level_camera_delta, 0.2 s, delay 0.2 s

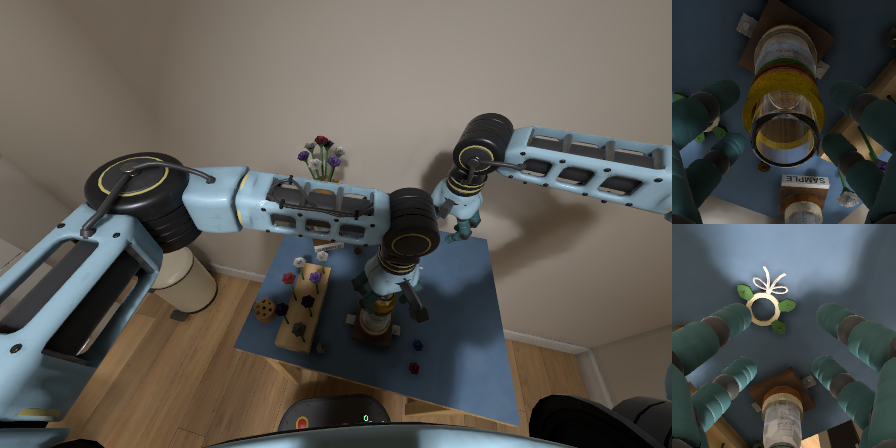R 237 427 341, 10 99 10, 72 0 -69, 36, tips 19 -26 131, 19 26 131, -19 26 131, -19 -26 131. L 93 460 195, 1 100 0, -96 1 -29, 50, tips 19 33 130, 19 -33 131, -19 -33 131, -19 33 131. Base. Camera 649, 0 78 63, 100 0 0

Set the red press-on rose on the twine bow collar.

R498514483502519497501t500500500i500500500m500500500r500500500 L475453508500495500501t500501500i500500500m500500500r500500500 B500500500
